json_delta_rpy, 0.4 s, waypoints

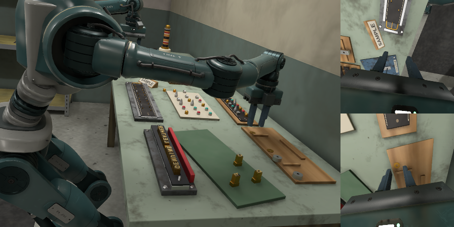R 613 -184 850, 0 -1 -100, 99 -17 0, 31. L 329 399 936, -1 0 -100, -98 17 1, 50. Base. Camera -49 -905 1201, 40 84 -36, 92 -37 14

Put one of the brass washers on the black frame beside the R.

{"right": {"position": {"x": -0.6, "y": 3.0, "z": -29.3}}, "left": {"position": {"x": 0.0, "y": -0.5, "z": 0.0}}, "base": {"forward": -0.1, "left": 0.0, "turn_left": 0.0}}
